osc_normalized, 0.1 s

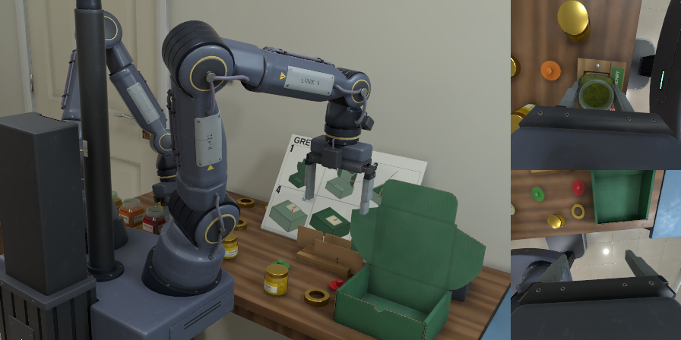R 230 -399 293, 0 0 -100, 0 -100 0, 110. L 306 87 78, 0 -26 -97, -100 -1 0, 58. Base. Camera -708 -857 686, 78 54 -31, 58 -81 4

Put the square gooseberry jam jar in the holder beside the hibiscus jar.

[0.000, 0.000, 0.000, 0.000, 0.000, 0.000, -1.00, -0.005, 0.000, -0.010, 0.000, 0.000, 0.000, 0.17, 0.000, 0.000, 0.000]
